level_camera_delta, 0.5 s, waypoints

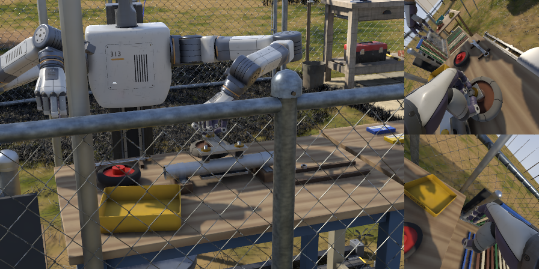R -377 430 1442, 0 100 0, 16 0 -99, 48, tips 15 15 124, 24 78 125, 6 79 125, -10 40 66, -21 39 60. L 14 549 1647, 1 100 0, 97 -1 25, 10, tips 18 -29 106, 18 -65 108, 6 -43 74, -10 -40 66, -21 -39 60. Base. Camera 651, -1 31 95, 100 2 0

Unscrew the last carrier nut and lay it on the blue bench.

R500500500500500500501t500500500i500500500m500500500r500500500l501500500 L496499502500640501501t500500501i500501500m500500499r500500500l500501500 B500500500
